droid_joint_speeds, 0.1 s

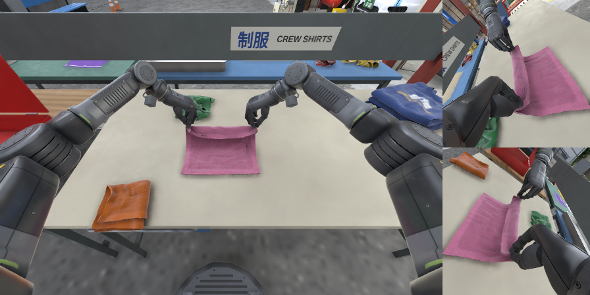R joints 82 28 -73 59 104 -70 -50, 606 -128 920, -1 0 -100, 26 97 0, 0, tips 12 39 124, 22 49 125, 8 51 125, -13 47 122, -28 49 109. L joints 81 28 -70 59 101 -72 -50, 605 129 920, -2 0 -100, -25 97 0, 0, tips 13 -50 122, 22 -47 125, 4 -52 127, -13 -47 122, -28 -48 109. Torso joints 269. Base. Head 0 45. Camera 104 0 1356, 66 0 -75, 0 -100 0

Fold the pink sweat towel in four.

[-0.10, -0.06, -0.02, -0.12, 0.06, -0.08, -0.06, 1.00, 0.000, 0.000, 0.000, 0.000, 0.000, 0.000, 0.000, 0.000, 0.000, 0.000, 0.000, 0.000, 0.000, 0.000, 0.000, 0.01, -0.05, -0.26, -0.18, 0.28, -0.02, -0.11, 1.00, 0.000, 0.000, 0.000, 0.000, 0.000, 0.000, 0.000, 0.000, 0.000, 0.000, 0.000, 0.000, 0.000, 0.000, 0.000, 0.002, 0.000, 0.000, 0.00, 0.00, 0.00]
